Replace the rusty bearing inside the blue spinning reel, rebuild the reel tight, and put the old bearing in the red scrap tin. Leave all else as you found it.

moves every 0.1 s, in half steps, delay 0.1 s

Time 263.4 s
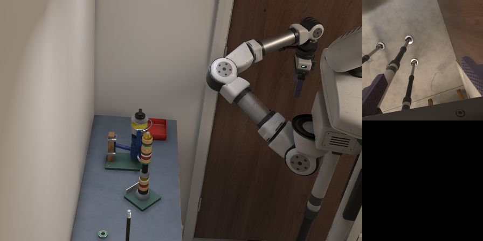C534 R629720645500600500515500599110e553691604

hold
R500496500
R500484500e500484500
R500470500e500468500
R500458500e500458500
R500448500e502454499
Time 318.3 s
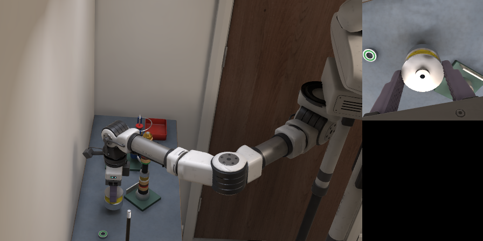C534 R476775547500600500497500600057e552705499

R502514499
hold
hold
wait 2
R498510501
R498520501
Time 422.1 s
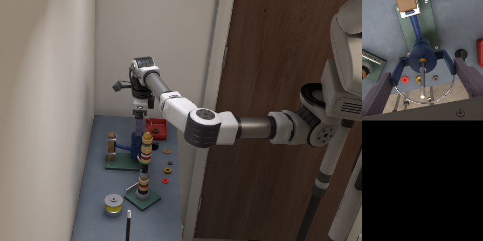C534 R491751610500600500499500600097e535693530

hold
R500498500
hold
hold
R500478500
R500454500500500500460
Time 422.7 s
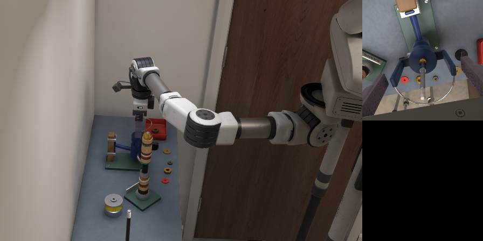C534 R491751610500600500499500600108e535693530

R500430500500498500460
R502418499500494500460
R510422497500476500500
R522436494500454500500
R531458490500434500460
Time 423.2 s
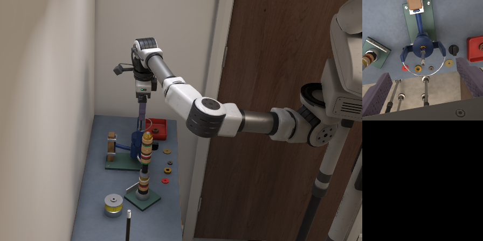C534 R492732609500600500487500599088e536684530

R536474487500420500460
R539490488500414500467
R540500487500412500500
R541510489499412498500
R539518488499412498500
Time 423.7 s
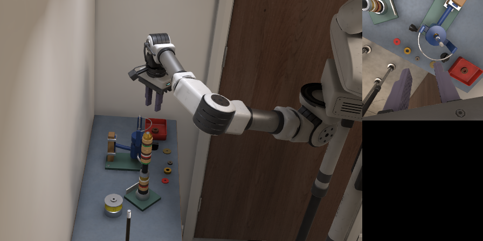C534 R502728606499600500422500563034e540677524

R539528488500414500500
R540540487500414500500
R540558487500412500500
R539576488500414500500
R535598490500424500500
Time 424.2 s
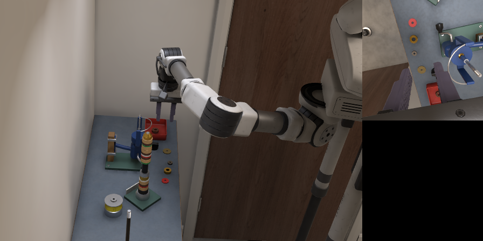C534 R513739603500600500401500487034e544674518

R530614492502438499500
R520624495500458500500
R512624497500476500500
R506618499500490500500
R504608498
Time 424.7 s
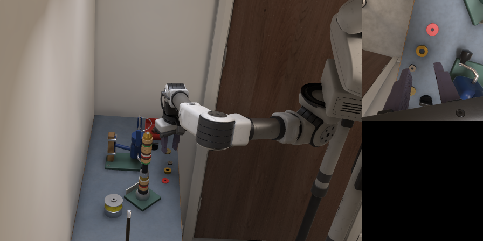C534 R519771601501600500415500448034e542685517

R502578499
R500544500
R500518500
hold
hold
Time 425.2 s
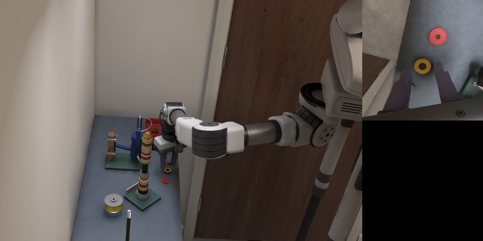C534 R519786601500600500415500447034e539694519

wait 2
R498512501
R499524503
R501526502
R502522499
hold
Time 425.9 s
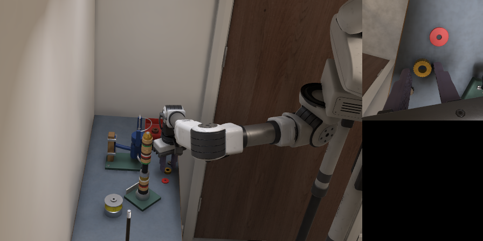C534 R519789601500600500415500447034e539696520

R500504500
hold
R500500500500500500466
hold
hold
hold
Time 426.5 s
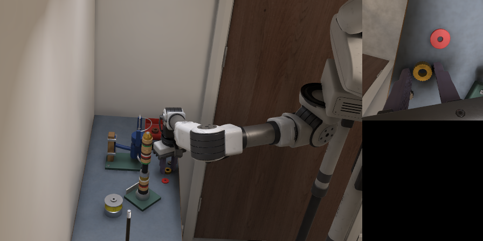C534 R519791601500600500415500447030e539697520

hold
hold
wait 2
R500478500
R498452501500498500500
R496418502500496500500
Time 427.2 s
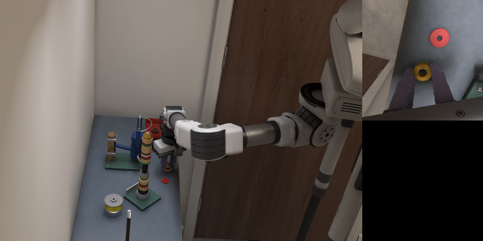C534 R519788601500600500415500447024e539696520

R495390503500492500500
R488376503500480500500
R480376505500468500500
R469378509500452500500
R460384513500436500500
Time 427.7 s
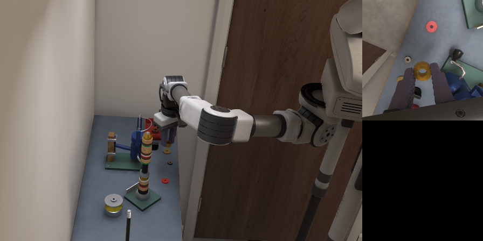C534 R516758602500600500426500432024e542681517

R452400515500422500500
R446418517500416500500e493482528
R444438518500414500500e486500531
R445456515500412500500e486496536
R445470515498412501500e483506535
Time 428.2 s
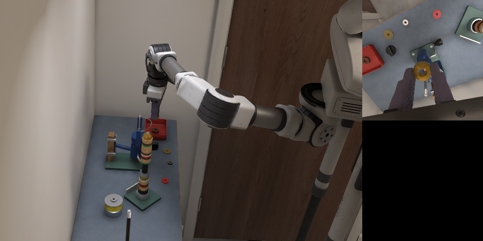C534 R502735606500600501492501400024e542671524

R450482515498416501500e483510535
R458500514500432500500
R469514509500450500500
R485520505501472502500
R496522502
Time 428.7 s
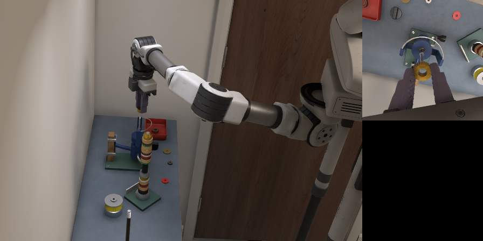C534 R491734610501600500552500414024e539673532

R500514500
hold
hold
hold
R500518500
R500538500
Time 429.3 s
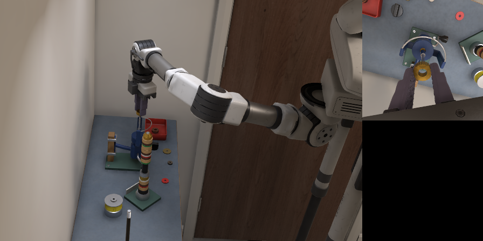C534 R491736610500600501553501415024e538674532

R500550500
R503550501
R503546501
R500538500
R500530500
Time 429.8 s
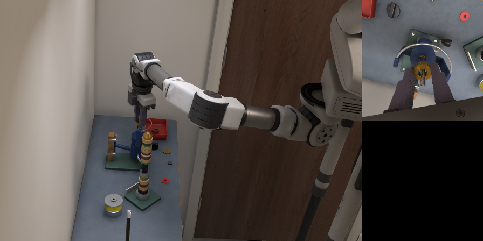C534 R491748610500600500553500415024e537679532

R499524498
R499512498498500501500
hold
hold
hold
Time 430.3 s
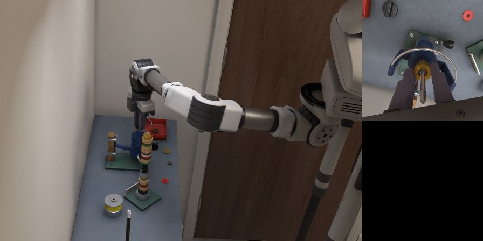C534 R491753610500600500553500415024e536681532

R500516500
R500530500
R500528500
R500516500
hold
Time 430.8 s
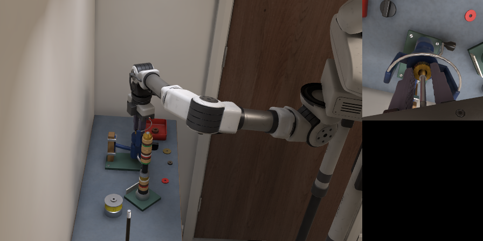C534 R491757610500600500553500415024e536683532

hold
R500506500499546498500
R500506500499592498500
R500506500502610499500
R500506500501610497500
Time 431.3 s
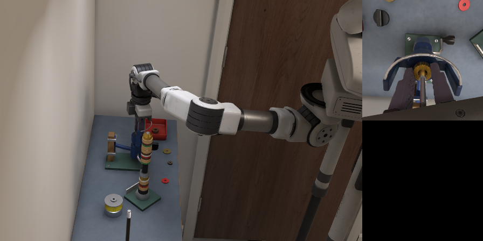C534 R491757610500600500523500403024e536685532

R500506500499612498500
R500506500500612500500
R500506500500612500500
R500506500499612498500
R500506500501612497500
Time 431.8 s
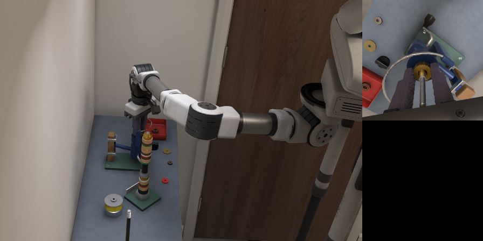C534 R491757610500600500429500429024e535688531

R500506500501612497500
R500506500500612500500
R499506498500612500500
R499506498499612498500
R500506500499612498500
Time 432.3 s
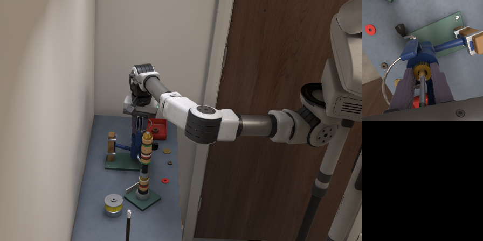C534 R491757610499600500403499523024e535691531

R498506501499612498500
R498506501499612498500
R497504499499612498500
R497504499499612498500
R498504501500612500500
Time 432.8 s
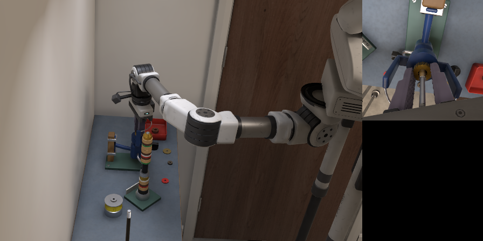C534 R491757610500600500470500595024e535693530

R498504501500612500500
R498504501500612500500
R498504501500604500510
R498504501500566500500
R498504501500526500500
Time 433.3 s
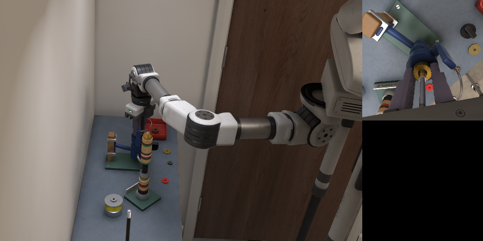C534 R491758610500600500564500577024e535694530

hold
hold
hold
R500500500500456500500
R500500500500412500500e500500500
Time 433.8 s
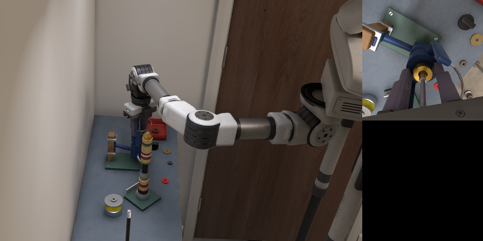C534 R491758610500600500570500572034e535694530

R500500500500396500500
R500498500500396500500
R500498500500394500500
R500500500500394500500
R500502500498396501500
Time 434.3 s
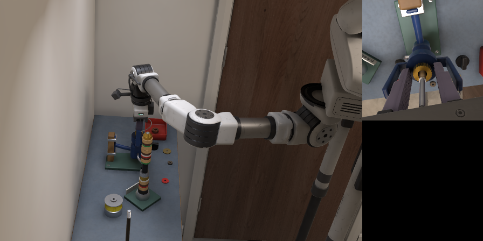C534 R491758610500600500481500598034e535693531

R500500500498396501500
R500500500500394500500
R500500500501394502500
R500500500501394502500e501498497
R500500500500394500500
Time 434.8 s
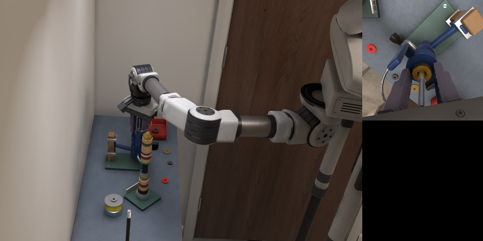C534 R491758610500600500408500539034e535691531

R500500500500396500500
R500500500500396500500
R500500500500394500500
R500500500498394501500
R502500499498394501500
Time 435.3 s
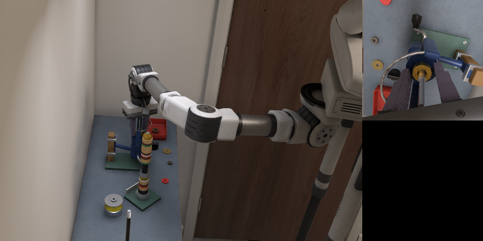C534 R491758610500600500416500446034e535690531

R502500499500396500500
R500500500501396502500
R500500500501394502500
R500500500500394500500
R500500500500394500500
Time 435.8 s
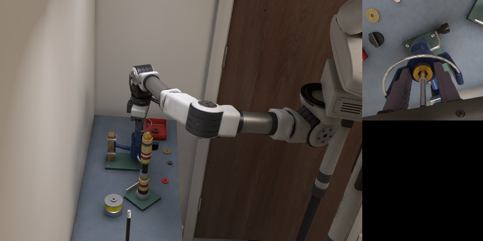C534 R491758610500600500498500400034e536686531

R500500500498394501500
R500500500498396501500
R500498500500396500500
R500500500500394500500e501492502
R500500500500394500500
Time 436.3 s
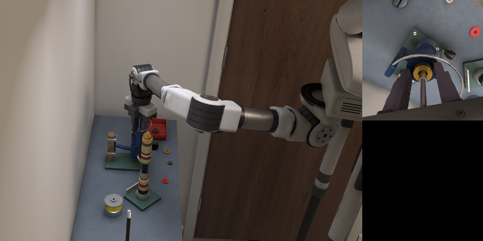C534 R491758610500600500582500442034e536682533

R500500500500402500466
R500500500500436500500
R500500500500472500500
hold
hold
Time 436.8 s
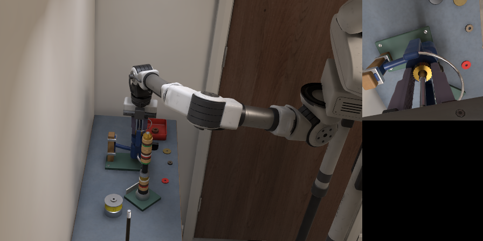C534 R491758610500600500600500498025e536680533

hold
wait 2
R500500500500544500500
R500500500500586500500
R500500500500604500500
R500500500500606500500
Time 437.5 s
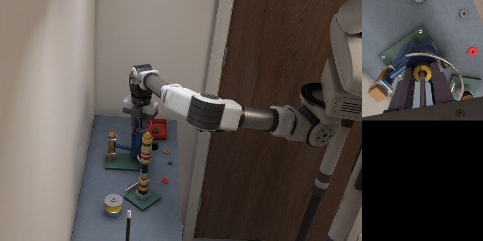C534 R491758610500600500591500459025e536681533

R500500500500606500500
R500500500500606500500
R500500500499606498500
R500500500499606498500
R500500500502606499500
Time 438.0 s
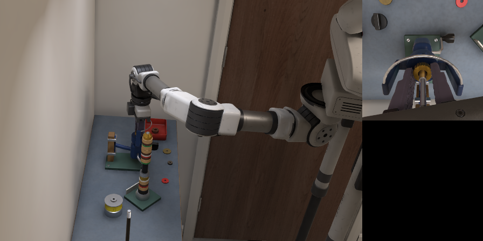C534 R491758610500600500516500401025e536685532

R500500500502606499500
R500500500499606498500
R500500500499606498500
R500500500502606499500
R500500500502606499500
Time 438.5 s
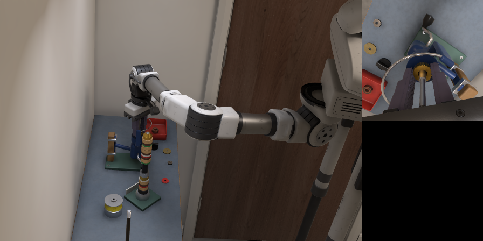C534 R491758610500600500427500432025e535688531

R500500500500606500500
R500500500499606498500
R500500500499606498500
R500500500501606497500
R500500500501606497500
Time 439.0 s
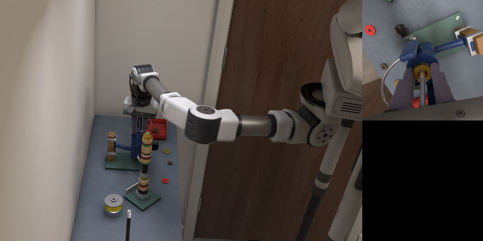C534 R491758610500600500403500523025e535691531

R500500500501606497500
R500500500500606500500
R500500500500606500500
R500500500499606498500
R500500500499606498500
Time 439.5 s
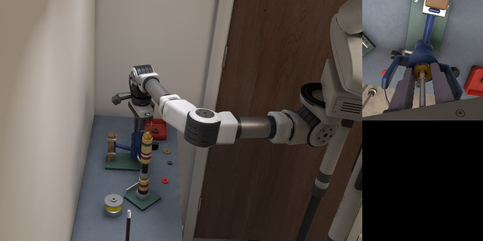C534 R491758610500600500465500594025e535693530

R500500500500606500500
R500500500500606500500
R500500500500606500500
R500500500500598500510
R500500500500562500500
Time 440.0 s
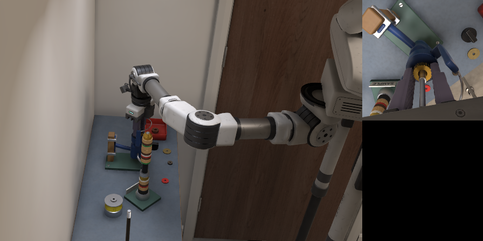C534 R491758610500600500558500581025e535694530

hold
R500500500500504500500
hold
hold
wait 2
R500500500500456500500e500504500
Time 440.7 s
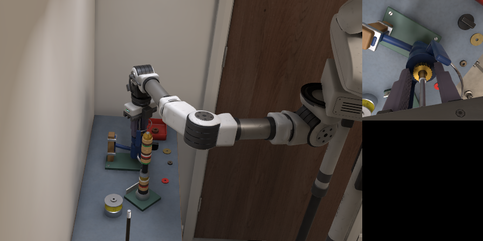C534 R491758610500600500572500569035e535695530

R500500500500412500500
R500500500500396500500
R500500500500396500500
R500500500500394500500
R500500500500394500500
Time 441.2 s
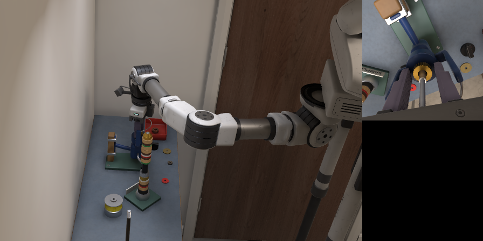C534 R491758610500600500511500599035e535694530

R498500501500394500500
R500500500500396500500
R500500500500396500500
R500500500498394501500
R500500500498394501500e500500500
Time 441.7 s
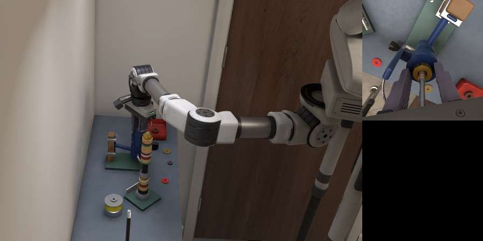C534 R491758610500600500424500565035e535692531

R500500500500394500500
R500500500500394500500
R500500500500396500500
R501500502501396502500
R500500500499394503500
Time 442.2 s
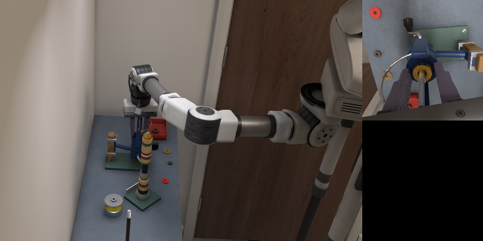C534 R491758610501600500404501472035e535691531

R500500500498394501500
R500500500500394500500
R500500500500394500500
R500500500500396500500
R500500500500396500500
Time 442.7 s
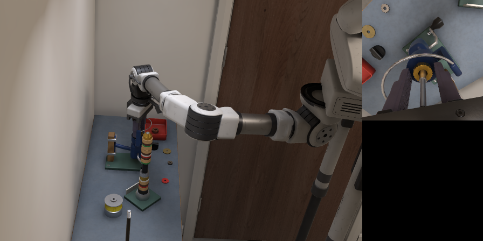C534 R491758610500600500470500405035e535688531

R502500499500394500500
R500500500498394501500
R499498498498396501500
R500500500500396500500
R500500500501394502500
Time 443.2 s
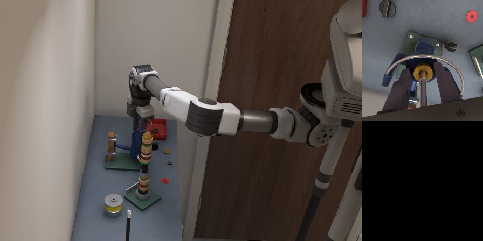C534 R491758610500600500561500421035e536685532

R500500500499394503500
R500500500498402501465
R500500500500436500500
R500500500500472500500
hold
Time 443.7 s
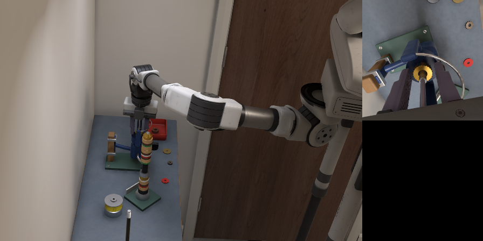C534 R491758610500600500600500495035e536681533

R500500500500498500500
hold
hold
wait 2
R500500500500544500500
R500500500500588500500
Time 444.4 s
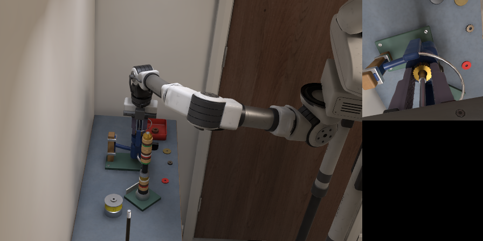C534 R491758610500600500600500495024e536680533

R500500500501604497500
R500500500501606497500
R500500500500606500500
R500500500500606500500
R500500500500606500500
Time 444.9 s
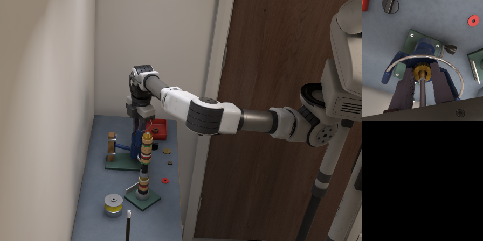C534 R491758610500600500553500415024e536684532

R500500500500606500500
R500500500499606498500
R500500500499606498500
R500500500500606500500
R500500500502606499500
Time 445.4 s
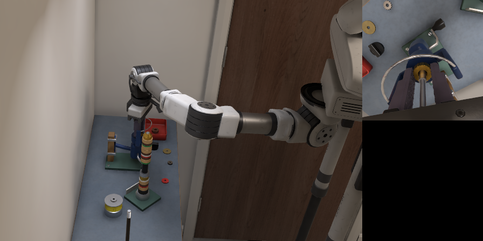C534 R491758610500600500458500409024e535687532

R500500500501606497500
R500500500500606500500
R500500500500606500500
R500500500501606497500
R500500500499606498500
